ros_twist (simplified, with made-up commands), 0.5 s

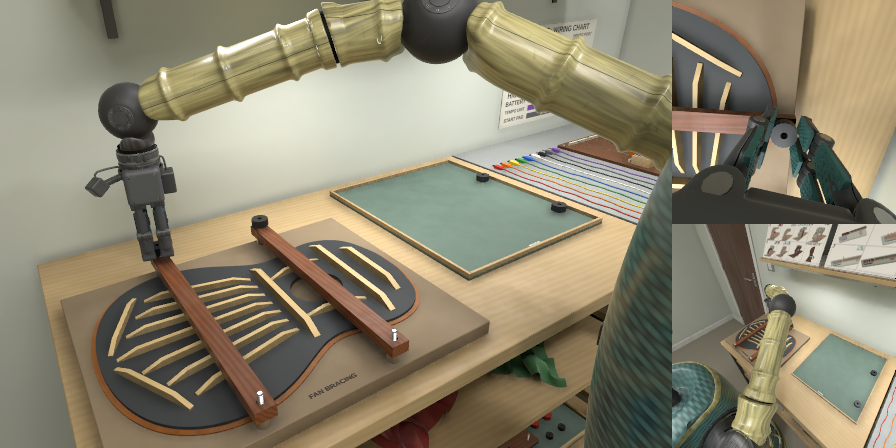R 849 262 85, 0 0 -100, 92 -38 0, 29. Base. Camera 63 554 501, 66 -60 -45, -68 -73 -2

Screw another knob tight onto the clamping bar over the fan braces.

twist: {linear: {x: -0.001, y: -0.002, z: 0.000}, angular: {x: 0.01, y: 0.01, z: -2.08}}
gripper: {position: 0.001}
cmd_vel: {linear: {x: 0.000, y: 0.000}, angular: {z: 0.000}}
